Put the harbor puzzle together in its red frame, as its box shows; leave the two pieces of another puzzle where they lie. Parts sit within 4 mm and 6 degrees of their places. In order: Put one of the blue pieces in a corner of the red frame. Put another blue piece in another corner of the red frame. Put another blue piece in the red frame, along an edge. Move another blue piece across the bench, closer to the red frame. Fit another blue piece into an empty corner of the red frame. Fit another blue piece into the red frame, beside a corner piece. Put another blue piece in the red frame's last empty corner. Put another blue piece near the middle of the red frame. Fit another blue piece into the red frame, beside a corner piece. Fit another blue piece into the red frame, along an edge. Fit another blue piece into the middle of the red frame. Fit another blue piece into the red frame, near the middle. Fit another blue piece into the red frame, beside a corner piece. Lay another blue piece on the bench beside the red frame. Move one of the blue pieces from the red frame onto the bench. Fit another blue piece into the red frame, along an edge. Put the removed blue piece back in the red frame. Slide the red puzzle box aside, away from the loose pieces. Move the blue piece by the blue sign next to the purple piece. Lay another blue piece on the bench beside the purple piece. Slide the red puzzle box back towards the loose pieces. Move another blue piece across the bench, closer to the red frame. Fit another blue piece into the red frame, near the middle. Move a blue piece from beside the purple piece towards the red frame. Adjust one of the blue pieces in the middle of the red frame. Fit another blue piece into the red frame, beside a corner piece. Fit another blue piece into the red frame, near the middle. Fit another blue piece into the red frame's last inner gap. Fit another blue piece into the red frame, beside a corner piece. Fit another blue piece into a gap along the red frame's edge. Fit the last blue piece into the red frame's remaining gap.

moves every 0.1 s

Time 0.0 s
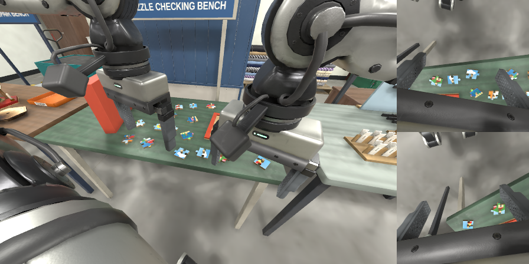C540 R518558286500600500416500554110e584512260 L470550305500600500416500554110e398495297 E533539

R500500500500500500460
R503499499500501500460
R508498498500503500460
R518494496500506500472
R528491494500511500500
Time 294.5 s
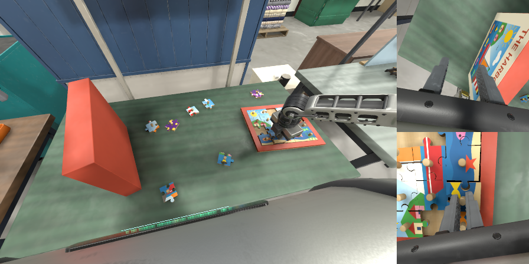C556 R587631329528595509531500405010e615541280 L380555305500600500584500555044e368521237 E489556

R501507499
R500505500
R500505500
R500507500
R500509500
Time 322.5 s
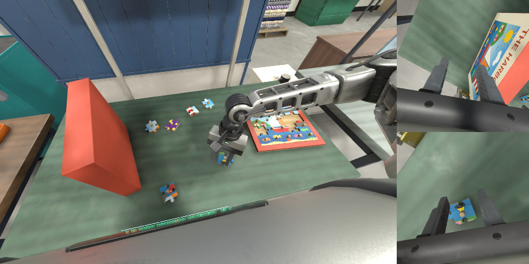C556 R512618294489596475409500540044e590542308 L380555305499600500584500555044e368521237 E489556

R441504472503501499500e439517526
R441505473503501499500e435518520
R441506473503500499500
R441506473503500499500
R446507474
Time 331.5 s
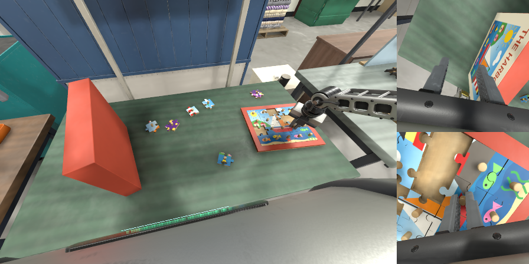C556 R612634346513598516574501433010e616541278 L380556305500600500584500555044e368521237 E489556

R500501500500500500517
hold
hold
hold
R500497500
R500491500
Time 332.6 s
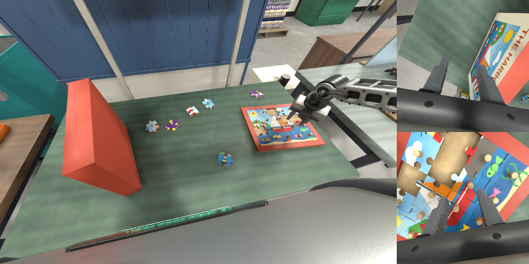C556 R605623346513598517578501437044e618537275 L380556305500600500583500555044e368521237 E489556

R446491501501487499500
R438495501501484499500
R436497501501482499500e489504521
R436497501502480499500e486504524
R436495502502479500500e484505525
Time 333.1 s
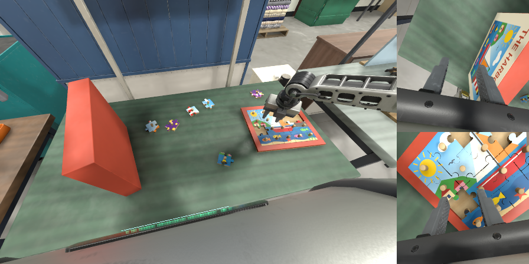C556 R574619347509597523593500463044e613539284 L380555305499600500584500555044e368521237 E489556

R436496501502478500500
R436497501502477500500
R435497501503477500500
R435497501503476500500
R436499501503475500500e468507528
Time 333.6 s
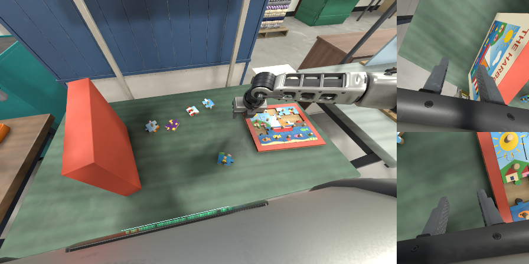C556 R539617347498596529600500505044e601544298 L380555305499600500584500555044e368521237 E489556

R436500501503475501500e466504527
R436500501503476501500
R436501501502476501500
R435502501502476501500
R436504500502477502500
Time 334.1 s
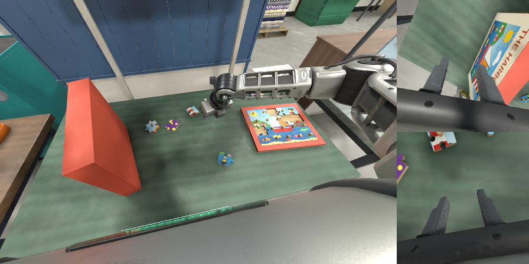C556 R509618348485594530590500544044e581547312 L380555305499600500584500555044e368521237 E489556

R436504500502477502500e455505515
R436504501502478502500e452503513
R436504501502479502500
R436505501502481502500
R436504500502482502500
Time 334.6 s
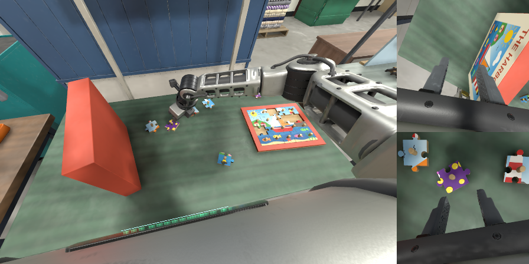C556 R471620348471593523562500578044e554550317 L380555305499600500584500555044e368521237 E489556

R437504500501484502500
R442506500501486502500
R450509501501489502500
R464510501501493501500
R481512500
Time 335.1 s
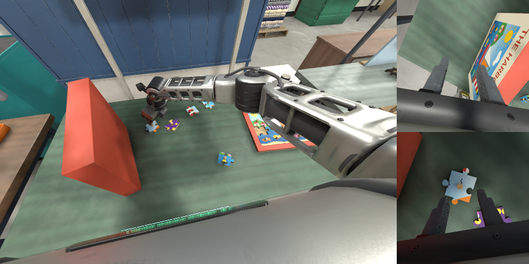C556 R444623348464592517543500590044e527555312 L380555305499600500584500555044e368521237 E489556

R493509501500499501500
R499505501
R500501501500500500500
hold
hold
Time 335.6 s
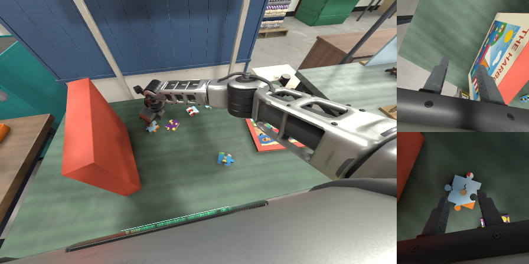C556 R441626349463591517541500591044e524556311 L380555305500600500584500555044e368521237 E489556

R499504501500500500489
R498509501
R495516501
R494520503
R495518502
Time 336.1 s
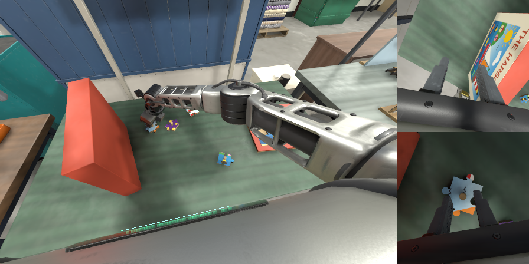C556 R439632349463592516541500591033e519559307 L380555305499600500583500555044e368521237 E489556

R497511501501501501489
R499505501
R500502501500500500478
hold
hold
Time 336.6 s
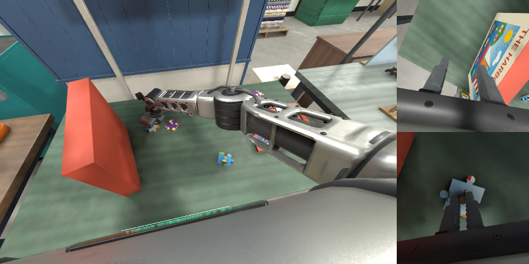C556 R438635350463591517541500591010e516561305 L380555305499600500584500555044e368521237 E489556

hold
R500499500
R500494500
R500486500
R503475500500502500500
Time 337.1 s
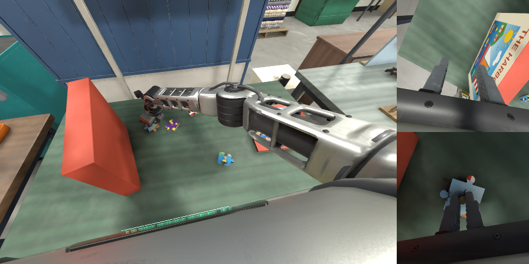C556 R438631350463591517542500591010e518559306 L380555305500600500584500555044e368521237 E489556

R508468501500505500500
R517470501500507500500
R527477501500508500500
R539485503500510500500
R549492503499513500500
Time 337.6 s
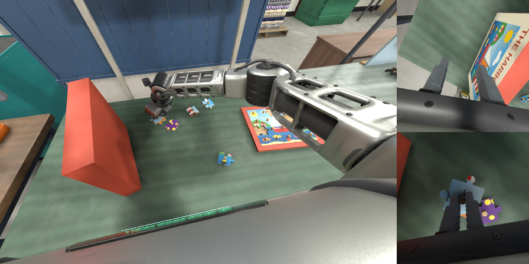C556 R450619351465591523553499585010e535552316 L380555305500600500584500555044e368521237 E489556

R557495503499516500500
R562496503500519500500
R565496504500521500500
R565496504499523500500e551492496
R565496504499524500500
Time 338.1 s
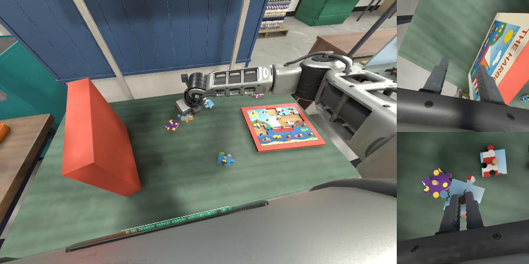C556 R486616353476591534582500557010e564548317 L380555305500600500584500555044e368521237 E489556

R565496504500525499500
R565497503500526499500
R565498504500526500500
R566499504500527500500e538494482
R566500504500527500500e535493481
